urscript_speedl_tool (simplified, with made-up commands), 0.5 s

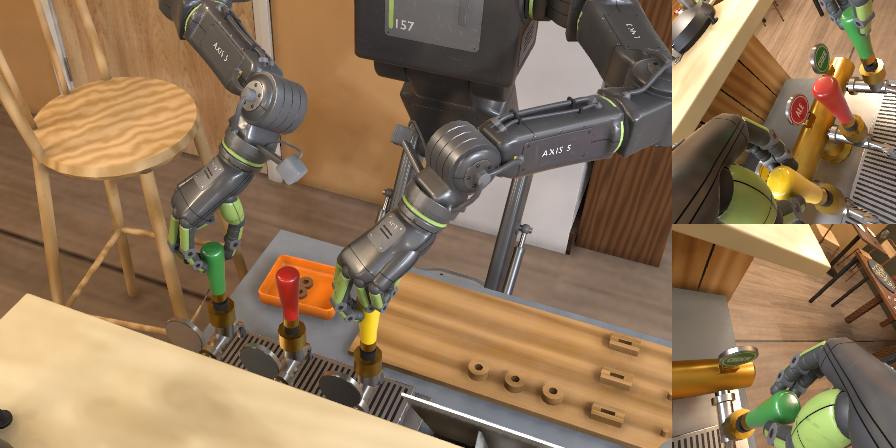R -174 735 801, 0 100 0, -91 0 -42, 21, tips 15 28 124, 23 64 125, 5 64 125, -10 42 57, -22 41 51. L 27 734 711, 0 100 1, 90 0 44, 21, tips 16 -29 124, 24 -65 125, 7 -66 125, -10 -42 57, -22 -41 52. Base. Camera 985, -1 65 76, 100 2 0

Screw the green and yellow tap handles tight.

right: speedl(in_tool([0.002, -0.002, -0.002, 0.00, 0.00, 0.77]), a=5)
right: rq_move(192)
right: set_thumb([-0.007, -0.063, 0.024])
right: set_index([0.005, 0.036, 0.011])
right: set_middle([-0.001, 0.034, 0.013])
right: set_ring([0.000, 0.000, 0.000])
right: set_little([0.000, 0.000, 0.000])
left: speedl(in_tool([-0.001, -0.001, 0.000, -0.01, -0.01, 0.78]), a=5)
left: rq_move(192)
left: set_thumb([-0.003, 0.062, 0.024])
left: set_index([0.005, -0.035, 0.010])
left: set_middle([0.001, -0.034, 0.012])
left: set_ring([0.000, 0.000, -0.001])
left: set_little([0.000, 0.000, 0.000])
set_base([0.000, 0.000, 0.000])
